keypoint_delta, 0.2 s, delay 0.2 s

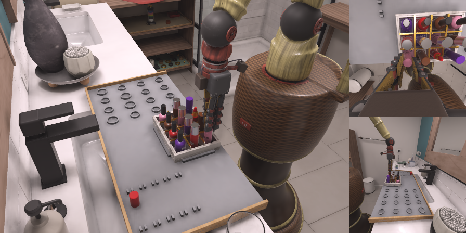R 101 532 640, 0 100 0, -38 0 92, 22. Base. Camera 648, 0 63 78, 100 0 0

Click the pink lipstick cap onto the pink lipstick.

R500508501496501510503501492 B500500500
